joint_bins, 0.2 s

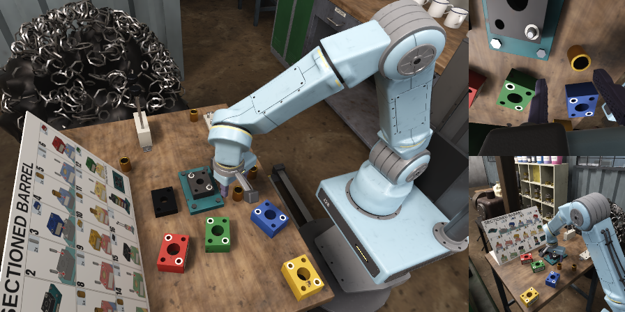R joints -7 26 -19 109 -4 54 33, 525 -59 75, 1 -1 -100, -91 -42 -1, 55. Torso joints 398. Base. Camera 702 363 667, -29 -64 -72, -93 35 7

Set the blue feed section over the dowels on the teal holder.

104 115 126 152 129 114 160 238 128 128 128 128
